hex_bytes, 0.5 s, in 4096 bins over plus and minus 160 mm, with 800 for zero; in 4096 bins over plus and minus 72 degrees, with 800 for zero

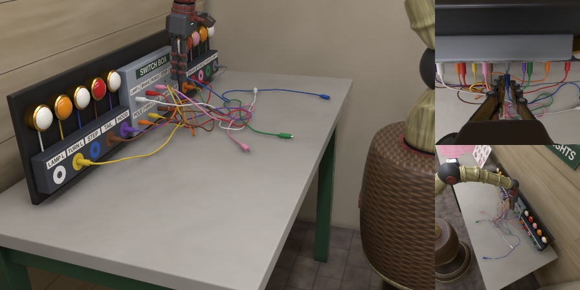R -125 385 1360, -13 99 5, 34 -1 94, 12. Base. Camera 1331, -2 42 91, 100 4 0

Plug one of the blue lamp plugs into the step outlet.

8438018877FD7FD816F34800800800
